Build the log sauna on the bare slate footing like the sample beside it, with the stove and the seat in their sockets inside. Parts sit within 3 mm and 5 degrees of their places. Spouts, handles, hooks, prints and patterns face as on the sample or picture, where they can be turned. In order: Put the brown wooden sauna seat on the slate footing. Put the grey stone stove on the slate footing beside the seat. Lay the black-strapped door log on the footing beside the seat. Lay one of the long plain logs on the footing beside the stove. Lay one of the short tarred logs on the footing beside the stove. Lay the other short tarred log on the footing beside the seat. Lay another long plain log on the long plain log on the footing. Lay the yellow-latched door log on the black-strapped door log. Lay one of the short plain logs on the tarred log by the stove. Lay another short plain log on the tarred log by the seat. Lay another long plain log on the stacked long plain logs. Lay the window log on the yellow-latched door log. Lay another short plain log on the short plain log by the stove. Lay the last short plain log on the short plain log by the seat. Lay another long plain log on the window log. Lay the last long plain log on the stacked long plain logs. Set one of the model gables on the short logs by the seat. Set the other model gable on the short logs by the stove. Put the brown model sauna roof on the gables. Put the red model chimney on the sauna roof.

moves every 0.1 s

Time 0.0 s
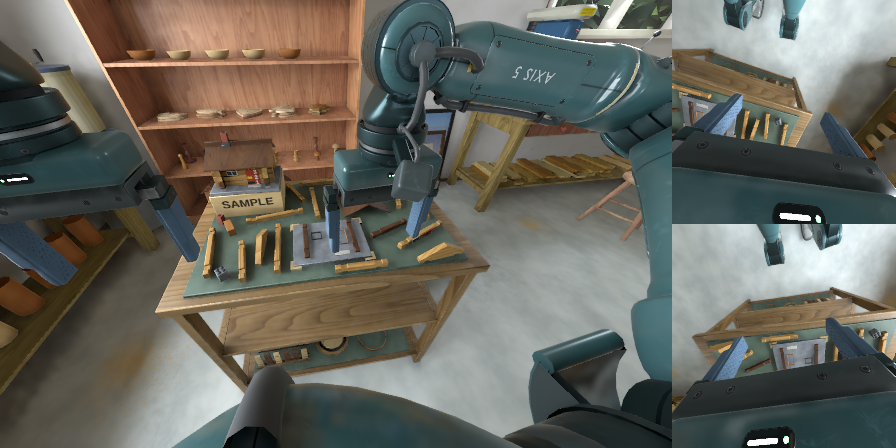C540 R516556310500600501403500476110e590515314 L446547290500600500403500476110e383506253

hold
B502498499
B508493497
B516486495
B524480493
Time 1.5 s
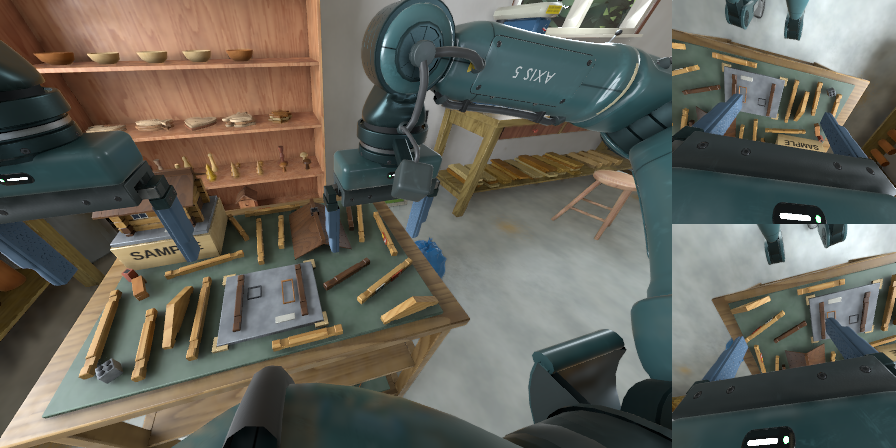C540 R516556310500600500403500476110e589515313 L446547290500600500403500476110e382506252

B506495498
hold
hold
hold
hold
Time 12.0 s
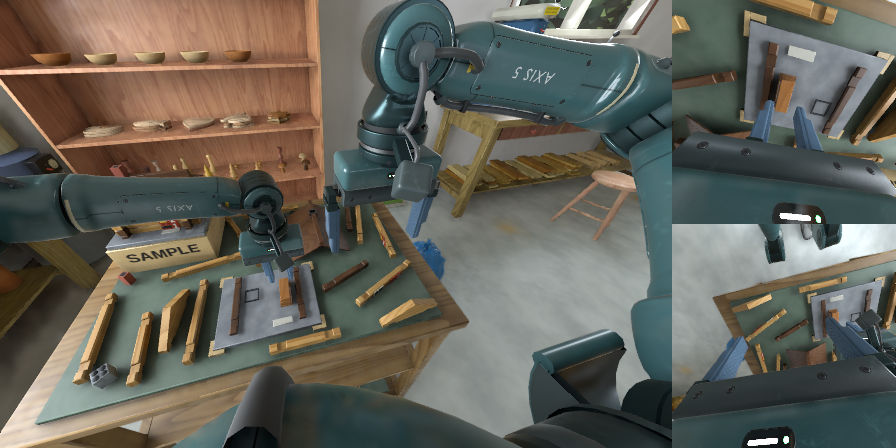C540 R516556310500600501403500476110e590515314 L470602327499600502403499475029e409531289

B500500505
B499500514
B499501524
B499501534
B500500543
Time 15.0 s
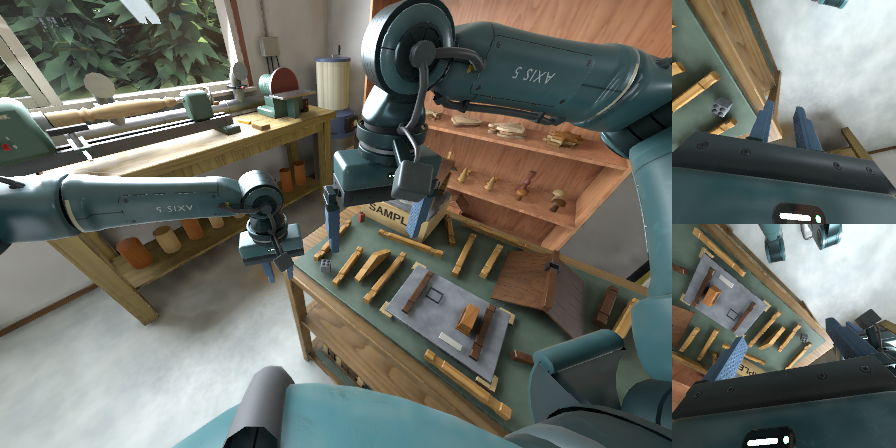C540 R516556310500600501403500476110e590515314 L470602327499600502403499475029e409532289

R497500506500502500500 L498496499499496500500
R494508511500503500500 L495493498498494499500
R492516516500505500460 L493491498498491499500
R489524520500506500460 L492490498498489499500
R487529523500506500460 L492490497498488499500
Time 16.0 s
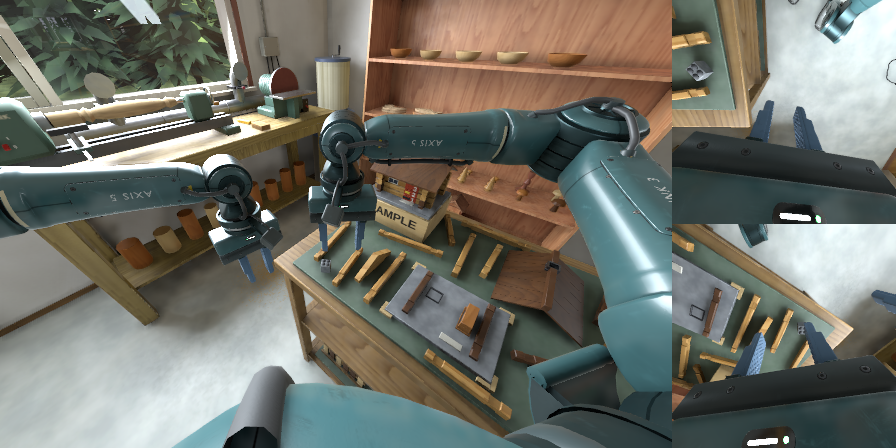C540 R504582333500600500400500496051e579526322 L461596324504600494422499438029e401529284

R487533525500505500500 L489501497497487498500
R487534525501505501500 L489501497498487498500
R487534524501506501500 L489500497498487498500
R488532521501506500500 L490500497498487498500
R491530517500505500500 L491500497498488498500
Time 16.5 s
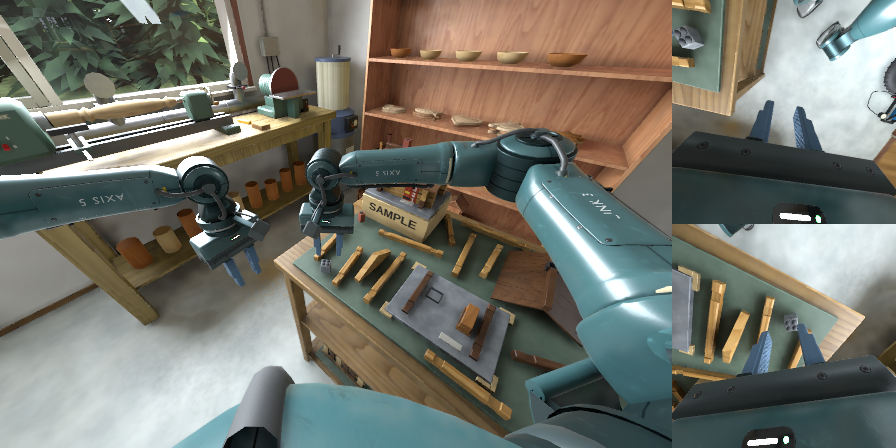C540 R498601346500600500400500507037e569535325 L455596322509599492440499420029e395530280

R494526512500504500500 L492500498499489498500
R496521507 L494500498499490498500
R498514503501501500500 L496500498499492499500
R499508501 L497499499500495499500
hold
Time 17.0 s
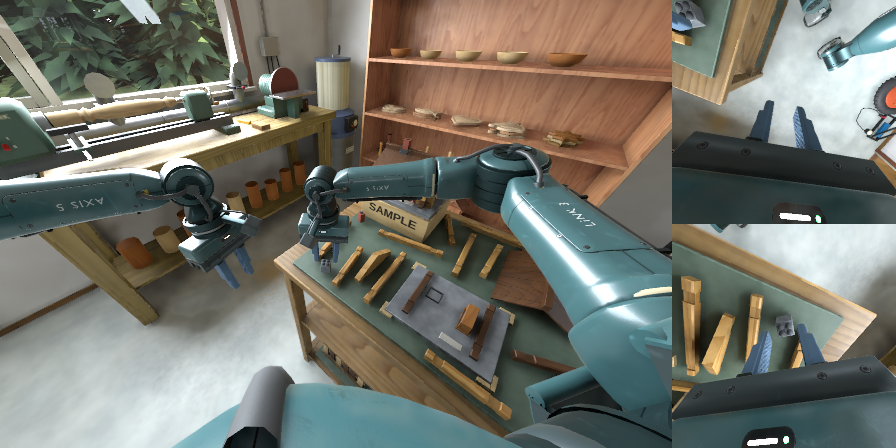C540 R496609349501600500400500510037e566541326 L452596322513599493452500412029e391531276

hold
hold
R500503500500501501500
R499506500
R499510500500501500500
R499512501
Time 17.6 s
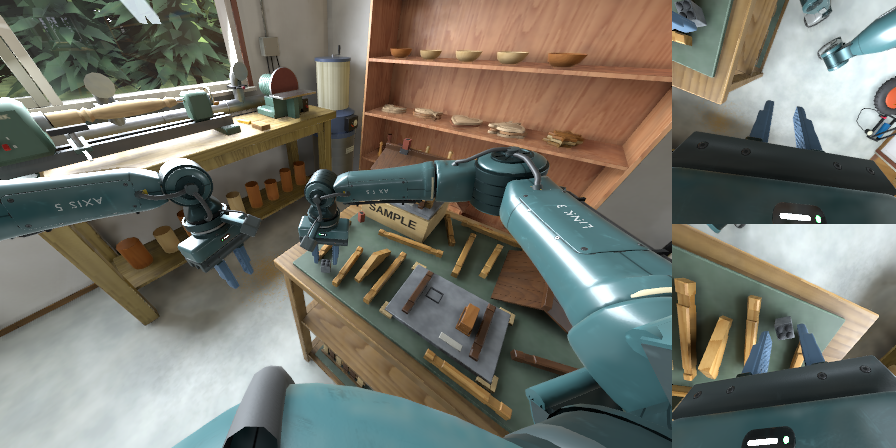C540 R496612349500600501401500511037e566542326 L452596322513599493452500412029e391531276

R500511500
R500509500
R500506500
R500504500
hold
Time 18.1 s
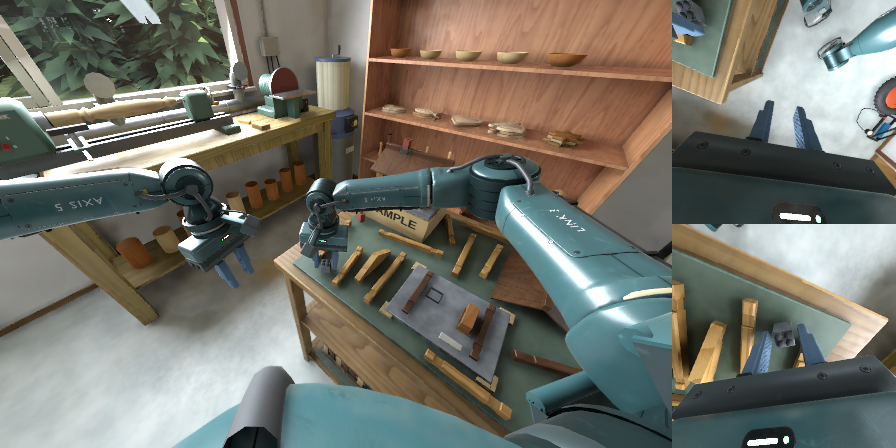C540 R496616349500600501401500511037e565545326 L452596322513599493452500412029e391531276

hold
R500500500500500501482
hold
hold
hold
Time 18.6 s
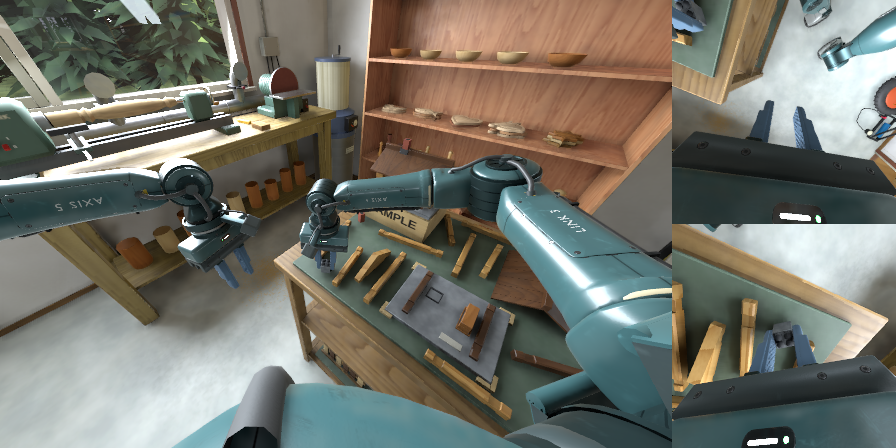C540 R496617349499600501401499511024e565545326 L452596322513599493452500412029e391531276

hold
hold
R500496500500500500495
R502491499500501500500
R508483498500503500500
R516477495500505500500
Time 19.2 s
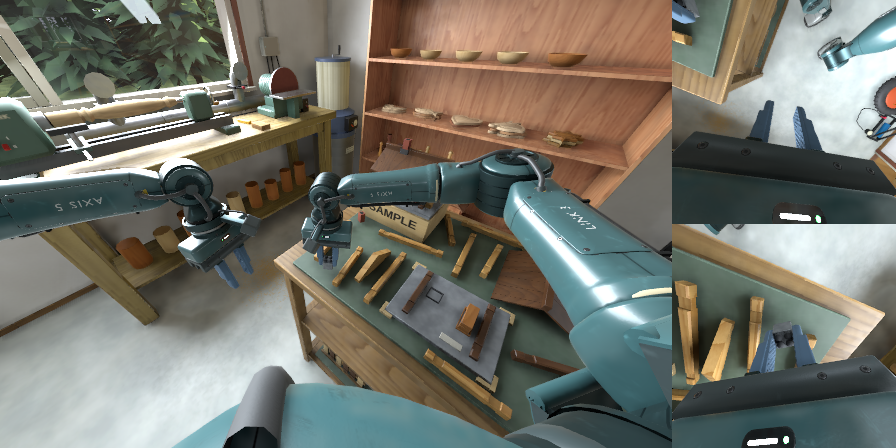C540 R498611348499600501401499514024e568543326 L452596322513599493452500412029e391531276

R527475491500508499500
R536476488500511499500
R543483486499512500500e544488486
R547491484499512500500e545490482
R548496483500512499500 Le502496501
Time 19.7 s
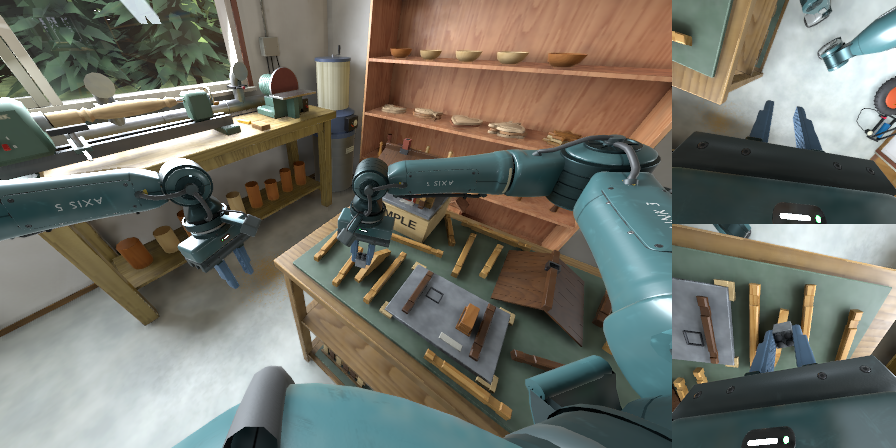C540 R520602340499600501406499535024e589535319 L452596322513599492452500412029e391530276

R547499484500511499500 L500500500
R548500484500511500500
R549501483499512500500
R548501484499512499500
R547503484500512499500
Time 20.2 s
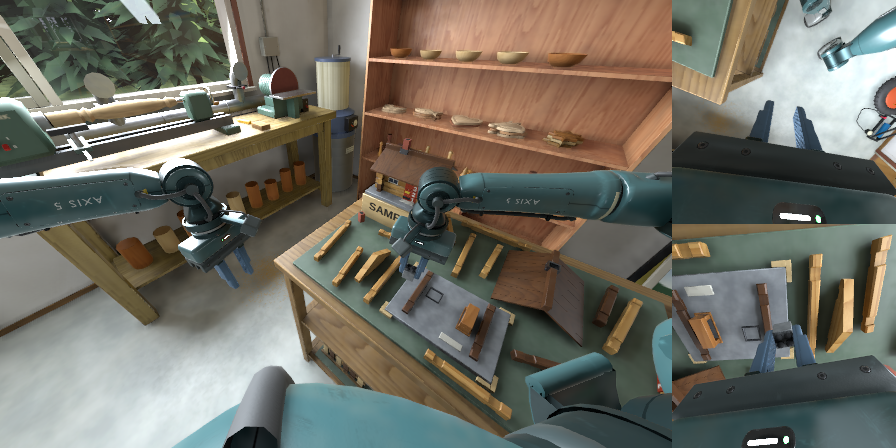C540 R547602331500600501416499555024e612537302 L452596322513599493452500412029e391530276

R541507486500511499500
R534512488500510499500
R523515492500507500500
R513516495499504500500
R506512498
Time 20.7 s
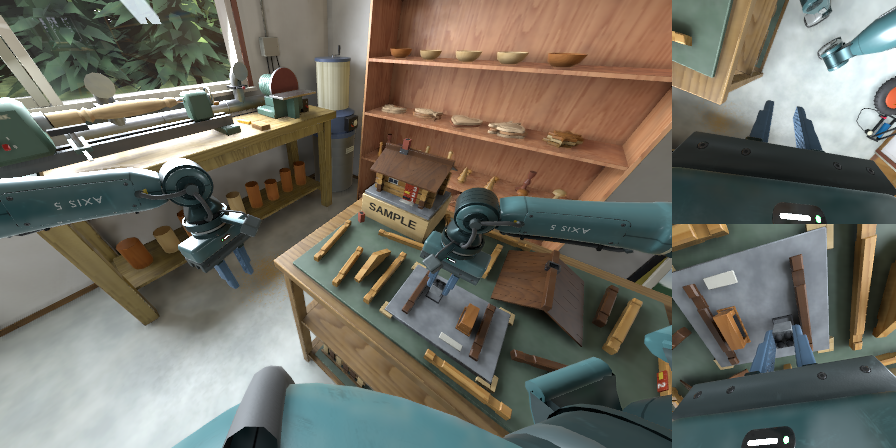C540 R560609326500600501425500566024e623540287 L452596322513599493452500412029e391530276

R502507500500501500500
R500503500
R500501500
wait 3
R500501501
R500502502501499500500
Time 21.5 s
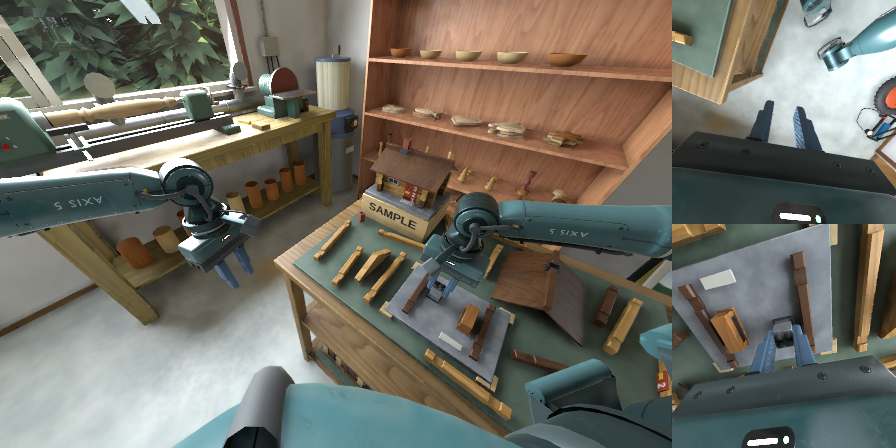C540 R561611326500600501425500566024e623541287 L452596322513599493452500412029e391530276

R499504501
R499505500
R500505500
R501504500
R500503500
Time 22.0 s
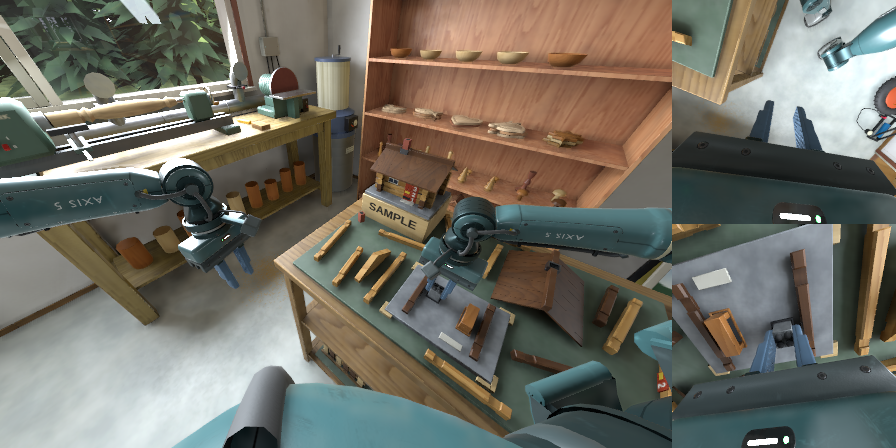C540 R561613326500600501425499566024e623541288 L452596322513599493452500412029e391530276

R500502500500500500510
R500501500500500500509
hold
hold
hold
hold
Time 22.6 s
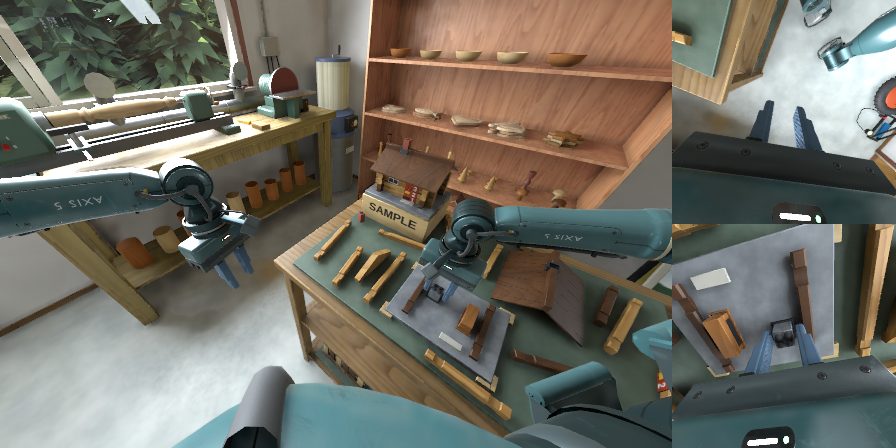C540 R561614326500600501425499566033e623541288 L452596322513599493452500412029e391530276

R500498500 L502498502499498500500
R500495500 L504496505499495499500
R500490501500501500500 L507495508499492499500
R500486501499503500494 L511496510499489498500
R501487500499506501500 L514498513499487497500
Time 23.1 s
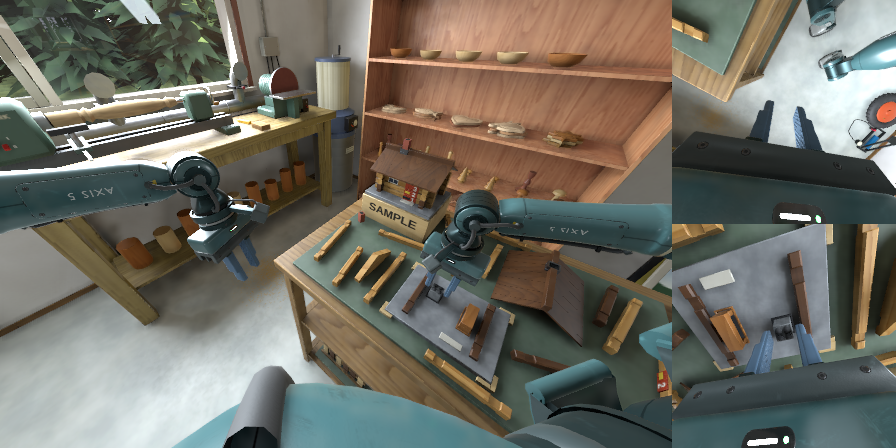C540 R561609327500600501427499568033e623541287 L456594326517598493465499406029e393529278

R503490502498510501500 L516499516499486497500
R507495505498514502500 L517500518500486497500
R512498510498516503500 L517500518500485497500
R519500514498517503500 L518500519500485497500
R525500518498517503500 L518499519500485497500
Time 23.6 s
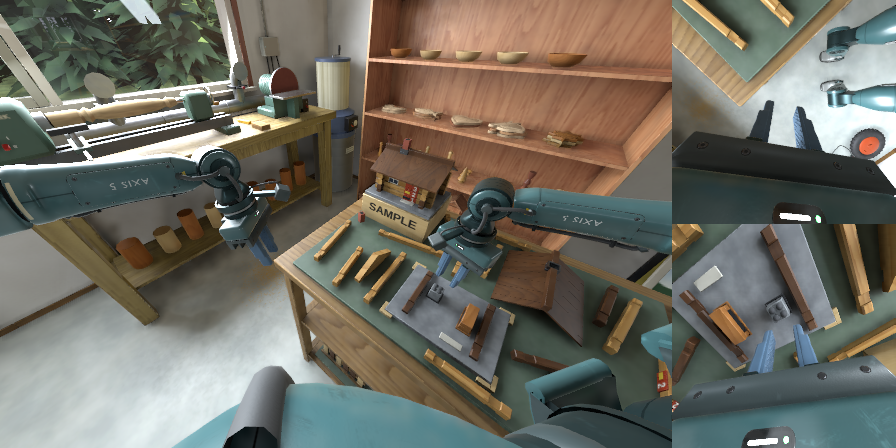C540 R568607332494600498449499586027e625540284 L466594336524597498493499400029e400531284

R527500521498516503500 L518499519500485496500
R528500521498516503500 L518500519500485496500
R529500521499517504500 L518500519501485497500
R529500522499517504500 L518500519501485497500
R529500523499517503500 L518500520501485497500
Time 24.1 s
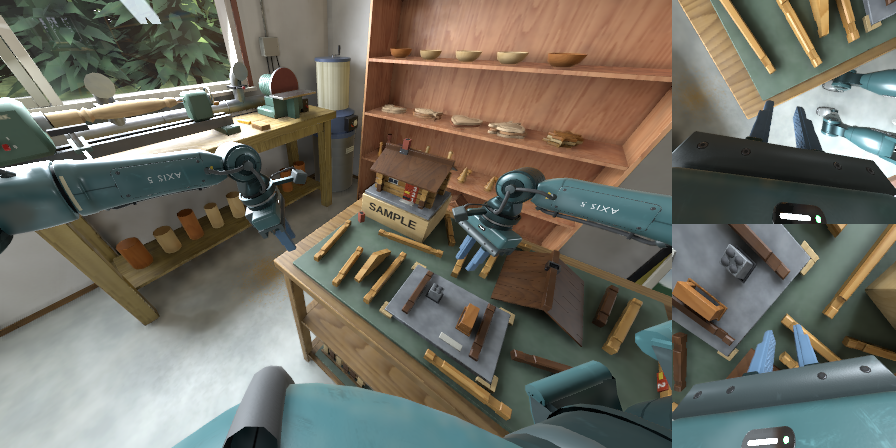C540 R584607343486599497479500598027e627541280 L476594346529595506522499402029e408532289

R528500523500517503500 L517500520501485497500
R529500522500517504500 L517500520501485497500
R529500522500517504500 L517501519502485497500
R528500523500517503500 L517504519502485497500
R528500523501517503500e497497507 L517507520502485497500
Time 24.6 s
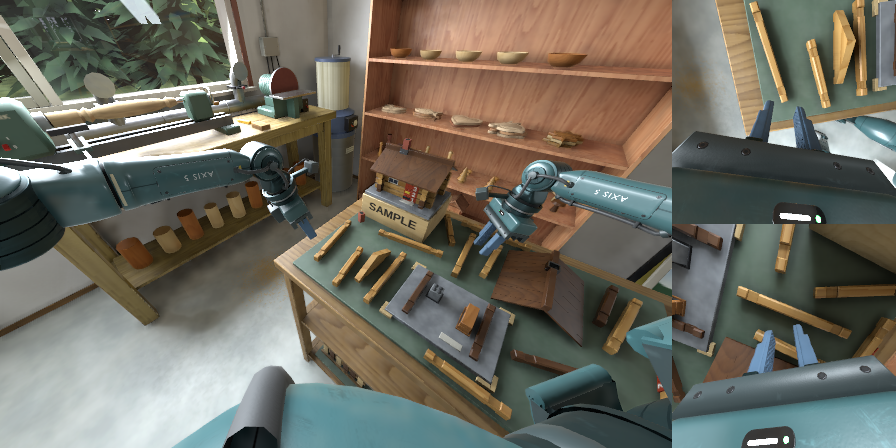C540 R600607356478598503512500599027e626541282 L485595357531593517549500413029e417533293

R528500523501516503500e497497509 L517510520502486497500
R529500522501516503500e496500510 L516513519502486497500
R529500523501517504500e495501511 L516515520503485497500
R529499523502517504500e494500513 L517515520503485497500
R529500523502516503500 L515517518503486498500
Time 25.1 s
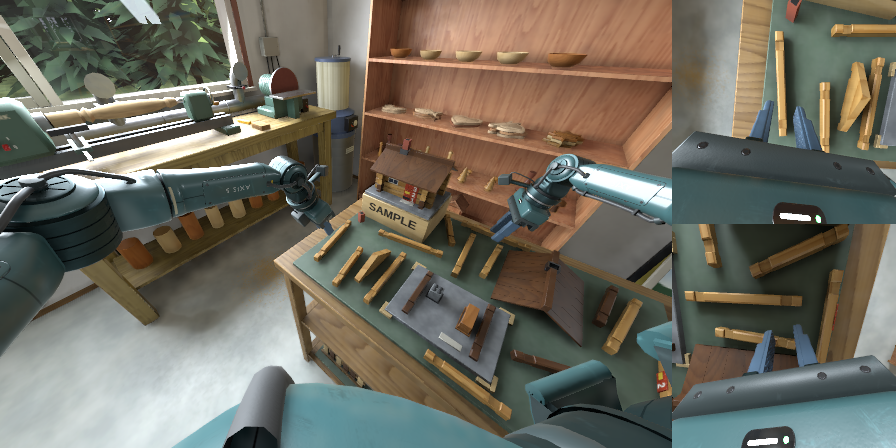C540 R614607367473596512540500592027e623541288 L493602367530591528569500428029e429537297

R528501522502517503500 L514517517503486498500
R524503520502516502500 L512516514502487498500
R521506517502515502500 L509514511502489498500
R515509512502511502500 L506512508502492499500
R509510507501506501500 L504510505501495500500
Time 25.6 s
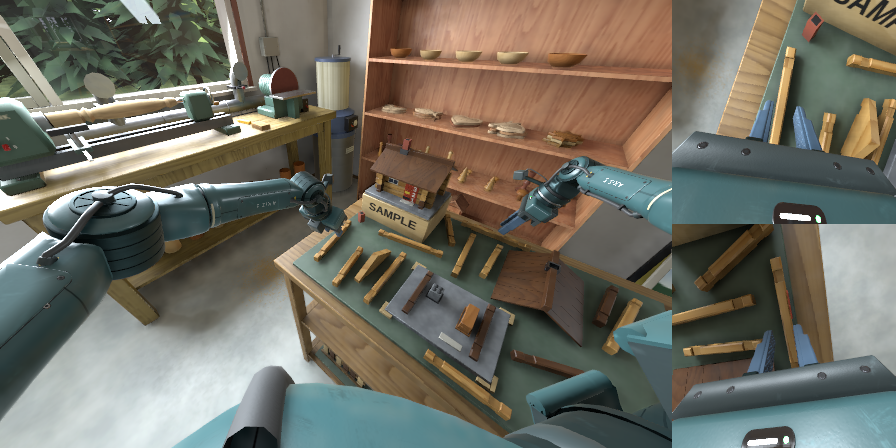C540 R627610377473594523564500576027e618543295 L500611375525589539584500446029e439542299

R504508503500503500500 L502507502501498500500
R500505501 L500504501
L499502500
hold
hold
R501502500501500500500
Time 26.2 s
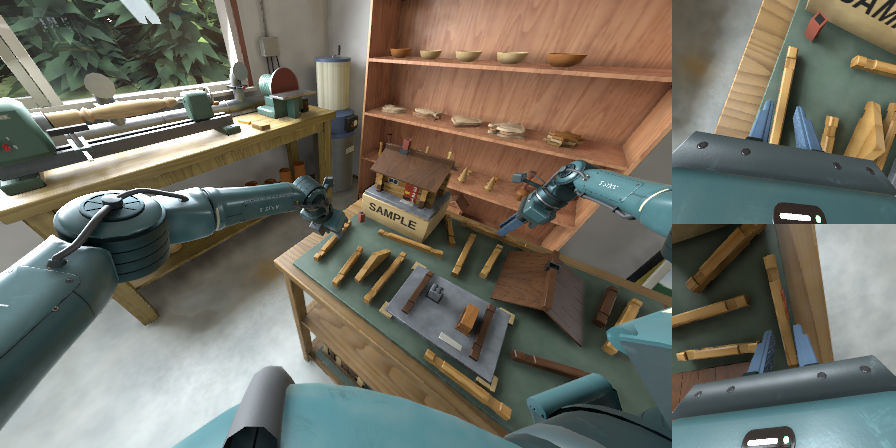C540 R628611378473594523566500575027e617545297 L500613375525589539585500447029e440543299

R501506500
R500509500
R500511500
R500510500
R500509500
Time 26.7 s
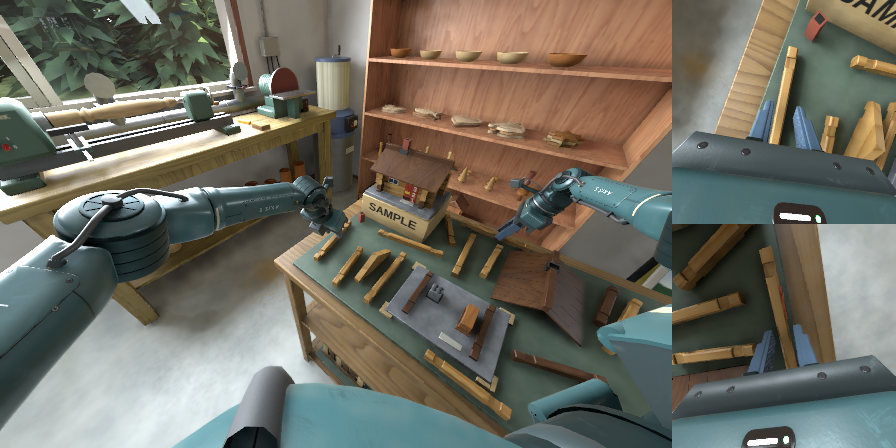C540 R628616378473593524566500575027e616547297 L500613375525589539585500447029e440543299

R500506500
R499503500
hold
hold
R501500500500500500483
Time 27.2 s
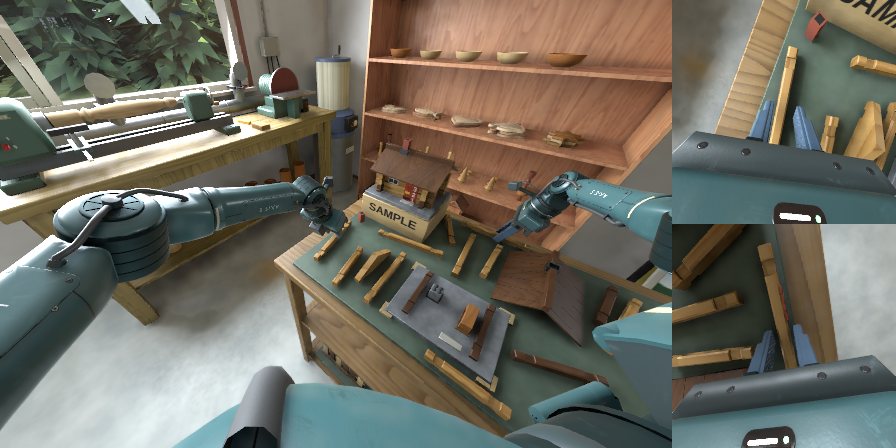C540 R628618378473593524566500575027e616547298 L500613375525589539585500447029e440543299

hold
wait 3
R500500500500500500495
hold
hold
R498498499500497500500
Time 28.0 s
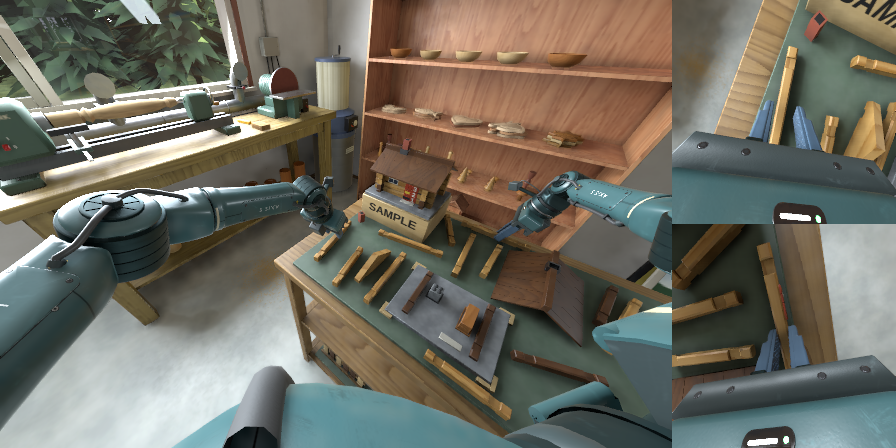C540 R628618378473593524566500575014e616547298 L500613375525589539585500447029e440543299

R496495497500494500500
R493489494500490500500
R490483491500486500500
R486479488500483500500
R485478486500483500500
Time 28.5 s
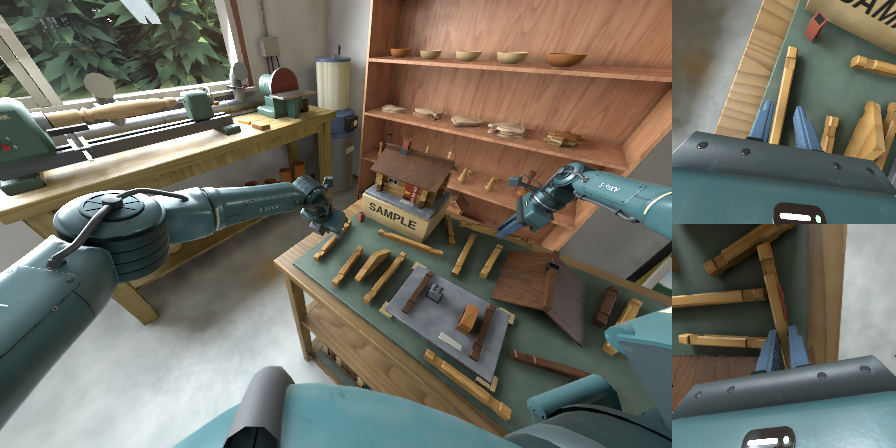C540 R623611374469594518548499588014e619544294 L500613375525589539585500447029e440543299

R487481487500485500500
R489485489500487500500
R491490492499490500500
R494494495499493500500
R497497498
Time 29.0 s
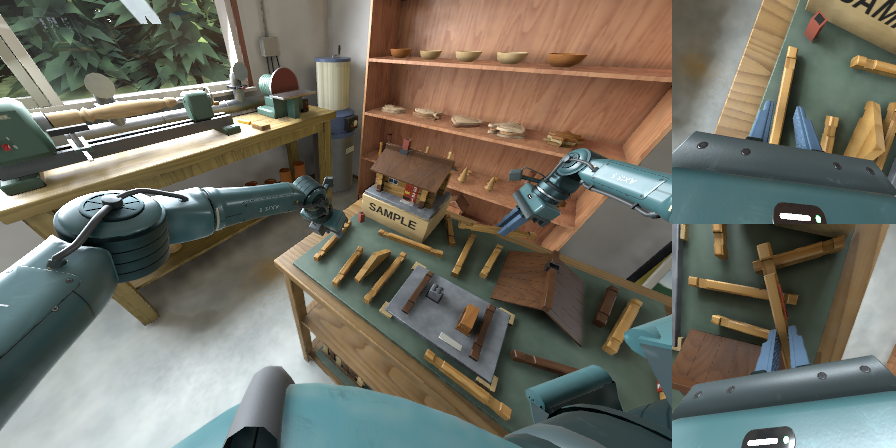C540 R617604369467594510527499596014e621541290 L500613375525589539585500447029e440543299

hold
hold
hold
R498498499500498500500
R496496497500495500500
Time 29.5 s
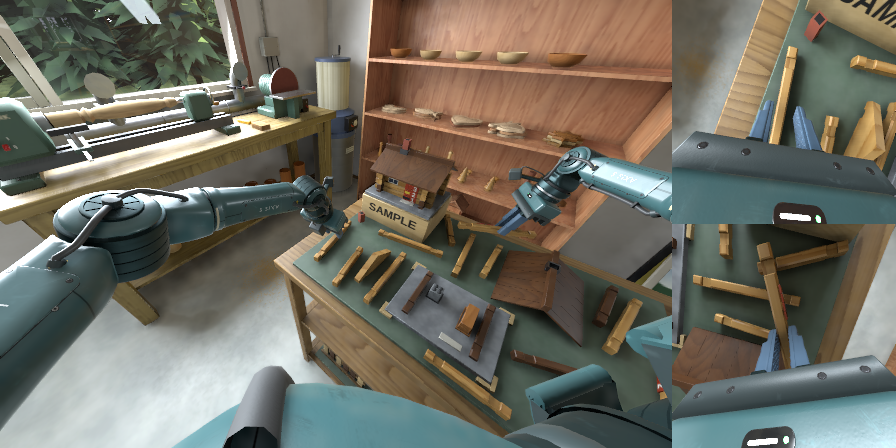C540 R617603368467594509524499597014e621541290 L500613375525589539585500447029e440543299

R493495493500490500500
R490496490500485501500
R488498488500483501500
R486500486500483500500
R485500485500483500500
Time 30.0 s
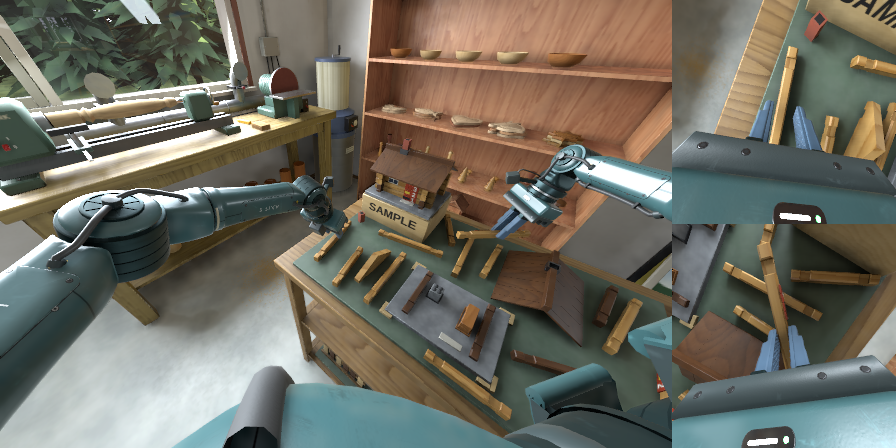C540 R610601362465594500495498600014e623541288 L500613375525589539585500447029e440543299

R485499485500482500500
R484500485500482500500
R484500485500482500500
R486500485500482500500
R486500485499482500500
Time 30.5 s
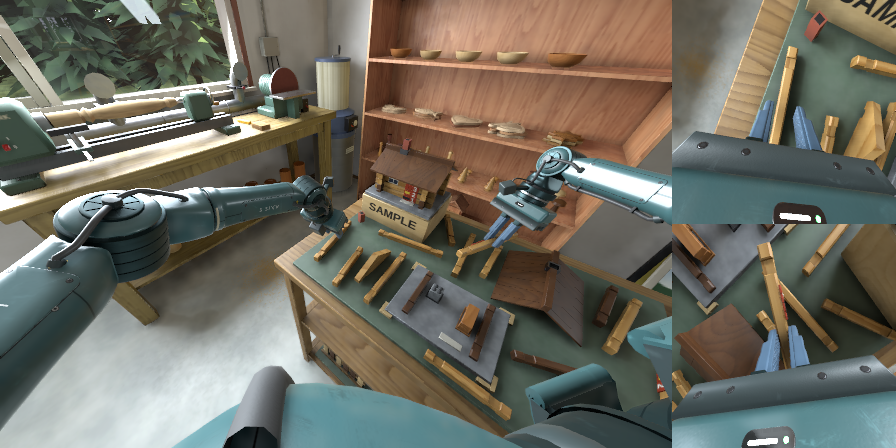C540 R603601355468594490464498593014e624541286 L500613375525589539585500447029e440543299

R485500485499483500500
R485500485500483500500
R486500485500482500500e501496498 Le500500501
R486500485500482500500
R485499486500482500500
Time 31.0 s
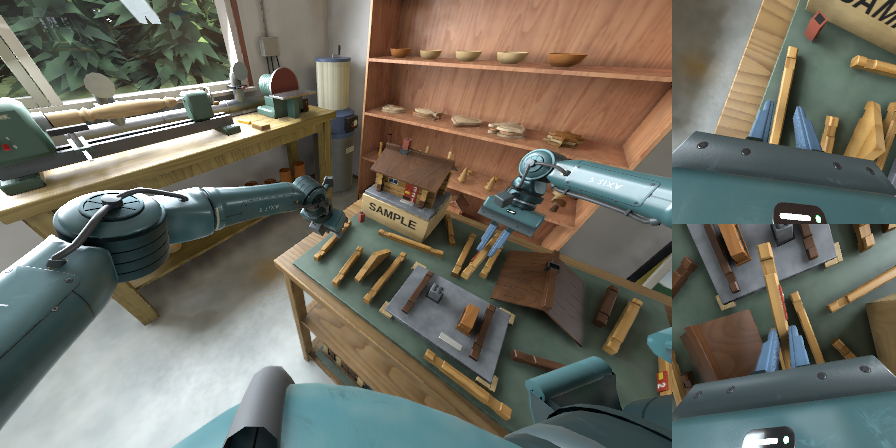C540 R594601345475594479432498574014e625540285 L500613375525589539585500447029e440543299

R486500485499483500500
R486500486499483500500
R485500486500482501500
R485500485500482500500
R487500486500483500500
